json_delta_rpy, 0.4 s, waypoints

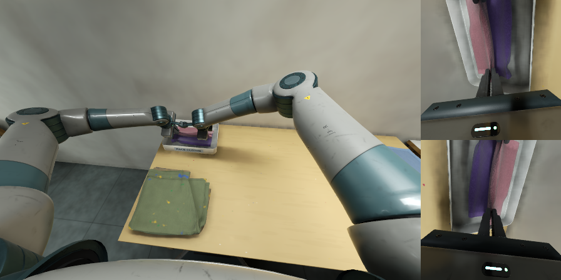R 715 88 874, 51 0 -86, 86 -1 51, 6. L 717 264 874, 51 -1 -86, -86 1 -51, 5. Base. Head 5 48. Camera 136 9 1473, 66 6 -75, 9 -100 0

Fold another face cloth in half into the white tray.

{"right": {"position": {"x": -31.4, "y": 0.4, "z": -25.6}, "rotation": {"roll": 0.0, "pitch": -3.3, "yaw": 0.0}, "grip": 0.05}, "left": {"position": {"x": -31.4, "y": -0.1, "z": -25.3}, "rotation": {"roll": 0.3, "pitch": -3.5, "yaw": 0.0}, "grip": 0.05}, "base": {"forward": 0.0, "left": 0.1, "turn_left": 0.0}}
